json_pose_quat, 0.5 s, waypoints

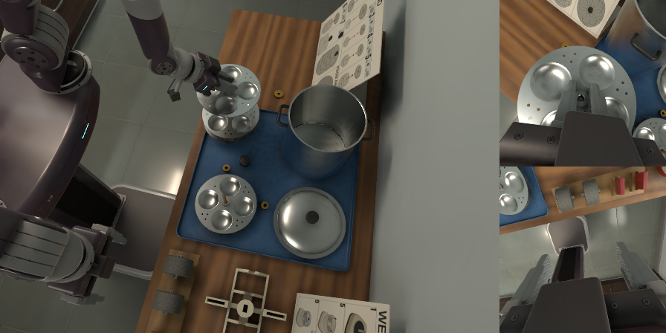R 333 -196 341, 0 0 -100, 0 -100 0, 94. L 415 337 218, 57 36 -74, 53 -85 0, 20. Base. Camera 606 -194 971, -10 37 -92, 97 24 0
{"right": {"position": [0.333, -0.196, 0.341], "rotation": [0.000, 1.000, 0.000, -0.001], "gripper": 0.094}, "left": {"position": [0.415, 0.337, 0.218], "rotation": [0.099, -0.896, -0.257, -0.348], "gripper": 0.020}, "base": [0.000, 0.000, 0.000]}

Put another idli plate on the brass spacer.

{"left": {"position": [0.415, 0.337, 0.174], "rotation": [0.100, -0.896, -0.257, -0.349], "gripper": 0.000}}
